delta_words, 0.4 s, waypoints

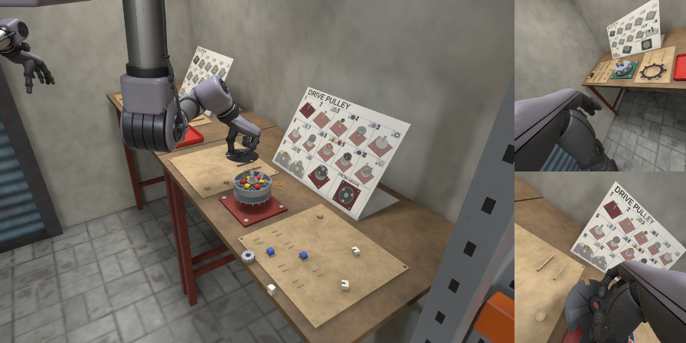R -40 464 906, -7 99 -8, 91 9 41, 12, tips 14 26 109, 22 62 110, 5 45 63, -12 43 56, -28 41 51. L -776 334 1185, 0 100 0, -6 0 -100, 96, tips 15 12 123, 26 -105 124, 5 -106 125, -16 -106 122, -40 -102 103. Base. Camera 594, 0 50 87, 100 0 0

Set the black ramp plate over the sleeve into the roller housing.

R right 29 up 8 near 68 tipaway 4 ccw 15 tipright 3 close 12t504514494i499487493m500500500r500500501l500500500 L near 1 B500500500
